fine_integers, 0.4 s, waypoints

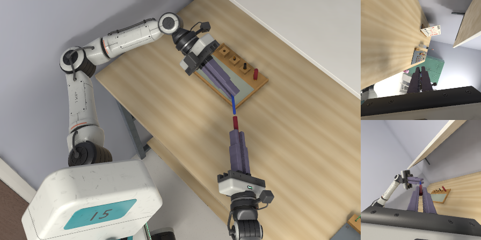R 441 187 254, 25 97 0, 69 -17 -71, 12. L 474 317 256, 42 -84 -35, 48 -12 87, 6. Camera 229 -317 1404, 6 46 -89, 96 -28 -8
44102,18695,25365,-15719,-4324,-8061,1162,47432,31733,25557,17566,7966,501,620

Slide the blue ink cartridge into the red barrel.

44102,18695,25366,-15722,-4315,-8059,23,47033,29752,25224,17535,7843,317,48
